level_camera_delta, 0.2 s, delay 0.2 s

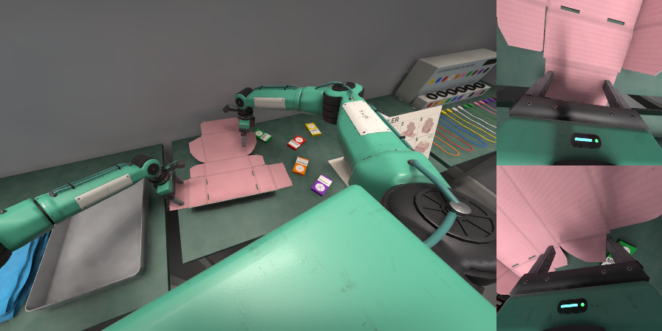R -16 604 661, -2 100 -3, 8 4 100, 101. L -293 667 379, 25 97 6, 25 0 -97, 100. Base. Head -29 52. Camera 684, 0 78 62, 100 0 0

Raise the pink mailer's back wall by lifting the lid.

R532417438500479524499 L502511501501499500500 B500500500
